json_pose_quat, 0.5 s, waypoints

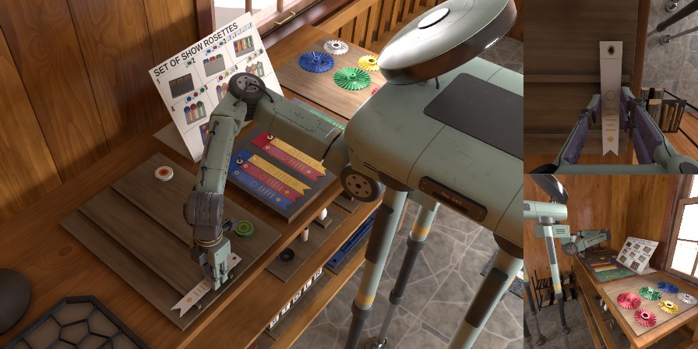R 394 382 36, 0 0 -100, -100 0 0, 30. Base. Camera -161 848 1132, 45 -52 -72, -76 -65 0
{"arm": {"position": [0.394, 0.382, 0.036], "rotation": [0.000, -0.707, 0.707, 0.002], "gripper": 0.030}, "base": [0.000, 0.000, 0.000]}

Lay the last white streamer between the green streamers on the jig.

{"arm": {"position": [0.394, 0.380, 0.036], "gripper": 0.029}}
